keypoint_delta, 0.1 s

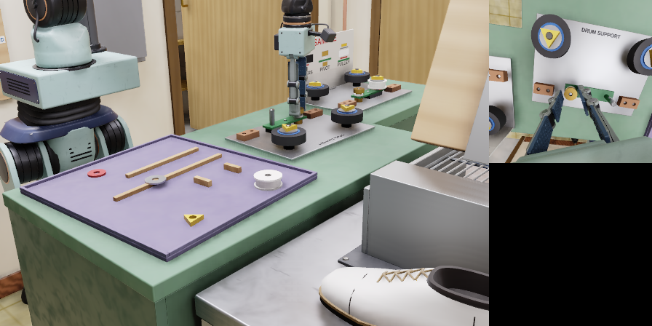R 112 362 1312, 0 100 0, -38 0 -93, 37. Base. Camera 417, -1 36 93, 100 4 0

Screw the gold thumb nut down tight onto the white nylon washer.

R500500500486500467513500534
